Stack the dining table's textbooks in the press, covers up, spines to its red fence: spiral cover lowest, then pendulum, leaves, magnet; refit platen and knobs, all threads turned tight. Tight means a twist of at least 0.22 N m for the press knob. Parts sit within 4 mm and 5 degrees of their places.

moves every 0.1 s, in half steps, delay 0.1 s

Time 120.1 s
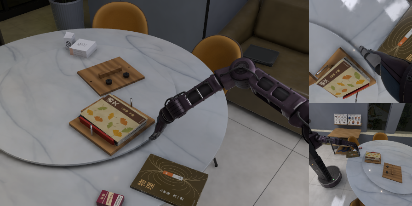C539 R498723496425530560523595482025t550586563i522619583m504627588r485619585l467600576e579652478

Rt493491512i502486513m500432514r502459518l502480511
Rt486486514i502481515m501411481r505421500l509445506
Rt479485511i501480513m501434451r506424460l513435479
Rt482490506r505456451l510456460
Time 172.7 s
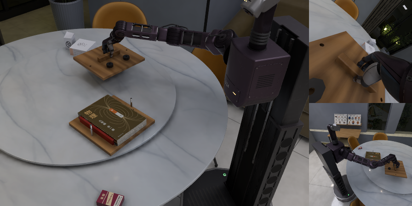C539 R443720619500600500425500566016t513523604i522551605m503551605r490550602l477549592e528680596

B500501501
B502508509
Ri502482492m501490495r501494498l501500500 B506520524
Ri503481492r501496499l499501500 B511534542
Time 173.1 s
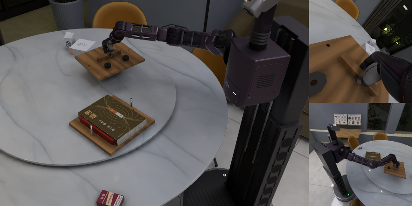C539 R442720617500600500425500566016t512524604i513553605m503551605r490548601l478548591e527680594

B514546556
B515553564
B515555566
B515554565
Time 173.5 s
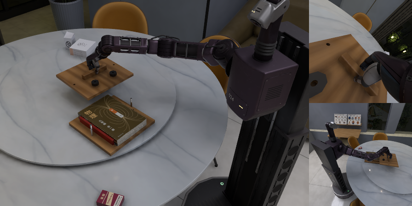C539 R427720571500600500416500554016t512524604i513553605m503551605r490549602l477549591e516680563

B513549558
B511538546
B507525531
B503511514
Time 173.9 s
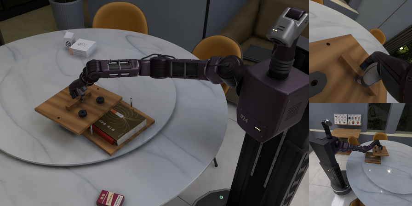C539 R420719518500600501408500538016t512524604i513553605m503551605r490549602l477549591e508680525

hold
hold
hold
hold
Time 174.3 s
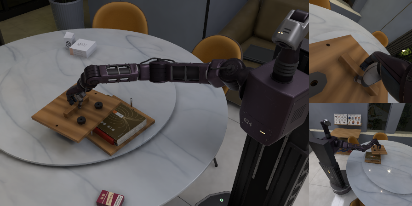C539 R420720513500600500407500536016t512524604i513553605m503551605r490549602l477549591e508680520

hold
Ri503480491r500494498
hold
hold
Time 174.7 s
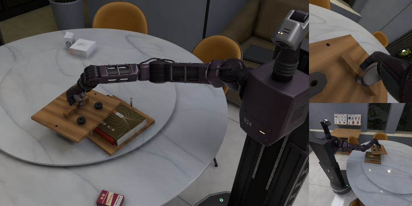C539 R420720512500600500407500536016t512524604i513553605m503551605r490549602l477549591e508680520

hold
hold
R520492503500502500500
R537492507500504500500
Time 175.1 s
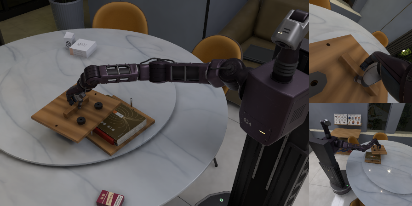C539 R420720512500600500407500536016t512524604i513553605m503551605r489549602l477549591e508680520

R561492518500508500500
R584492522500512500500
R598492525500514498500
R604492523500514498500
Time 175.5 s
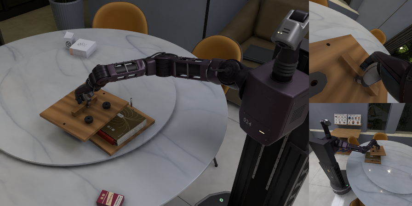C539 R430720515500600501409499541016t512524604i513553605m503551605r489549602l477549591e515677532

R602492521500514498500t501538480i503479491
R594496519500512498500
R571502517500510496500i501480492
R549508513500508496500i495486495
